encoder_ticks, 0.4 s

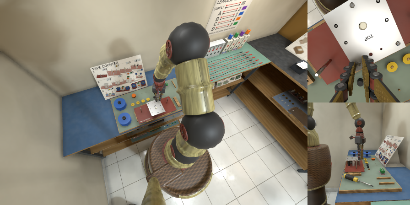R joints 14 6 40 107 0 26 19, 457 -109 901, 0 0 -100, 54 84 0, 14. Torso joints 254. Camera 35 159 1728, 43 -23 -87, -47 -88 0
2211,2117,2509,3265,2044,2346,2260,14,254

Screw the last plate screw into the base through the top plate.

2207,2117,2508,3266,2047,2345,1629,14,254
